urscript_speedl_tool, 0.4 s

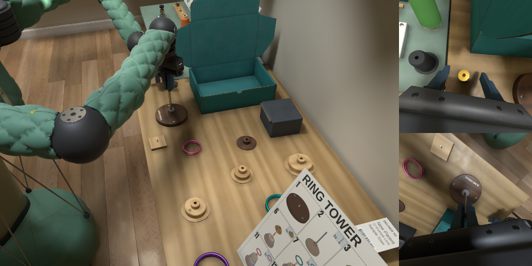R -126 678 982, 0 100 0, -87 0 49, 7. L -129 781 1186, 58 81 4, 8 0 -100, 70. Base. Camera 816, -2 68 74, 100 2 0

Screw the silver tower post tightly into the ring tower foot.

speedl(in_tool([0.000, 0.001, 0.014, 0.00, 0.00, 0.00]), a=5) # right
rq_move(255) # right
speedl(in_tool([0.000, 0.000, 0.000, 0.00, 0.00, 0.00]), a=5) # left
rq_move(93) # left
set_base([0.000, 0.000, 0.000])
